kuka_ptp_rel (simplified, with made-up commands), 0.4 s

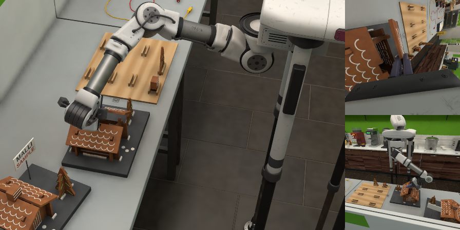R joints -9 111 -123 79 -74 115 -107, 695 217 139, 1 -79 -61, 2 -61 79, 6. Torso joints 679. Base. Camera 194 1468 1383, 15 -71 -69, -97 -23 3

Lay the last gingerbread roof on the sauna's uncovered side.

PTP_REL {A1 -0.82, A2 -0.92, A3 -0.48, A4 -0.21, A5 -0.63, A6 -0.34, A7 0.57}
GRIP(6.0)
